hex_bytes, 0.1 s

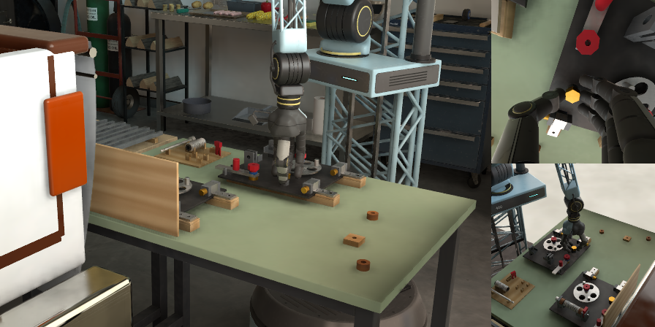R 119 615 1784, 0 100 0, 23 0 97, 24, tips 0 -26 176, 30 19 178, 0 21 178, -30 21 178. Base. Camera 674, 1 32 95, 100 -2 0

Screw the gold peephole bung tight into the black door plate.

800800800800800800F3B8008337F28007E07F98007E67F98007E37FA800800800
